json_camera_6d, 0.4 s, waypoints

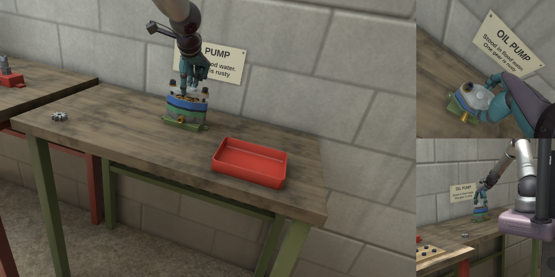R -62 -156 829, -14 87 48, 30 -42 86, 53, tips 15 13 124, 23 81 125, 7 81 125, -10 42 56, -22 42 51. Base. Camera 389, 14 -87 -47
{"arm": {"position": [-0.062, -0.156, 0.829], "rotation": [-0.944, -0.261, 0.203, 0.301, -0.422, 0.855], "gripper": 0.053, "thumb": [0.015, 0.013, 0.124], "index": [0.023, 0.081, 0.125], "middle": [0.007, 0.081, 0.125], "ring": [-0.010, 0.042, 0.056], "little": [-0.022, 0.042, 0.051]}, "base": [0.000, 0.000, 0.000]}

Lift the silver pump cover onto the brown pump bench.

{"arm": {"position": [-0.059, -0.178, 0.817], "rotation": [-0.944, -0.261, 0.203, 0.301, -0.421, 0.856], "gripper": 0.038, "thumb": [0.017, 0.035, 0.120], "index": [0.023, 0.071, 0.124], "middle": [0.006, 0.070, 0.123], "ring": [-0.010, 0.043, 0.055], "little": [-0.021, 0.041, 0.052]}, "base": [0.000, 0.000, 0.000]}
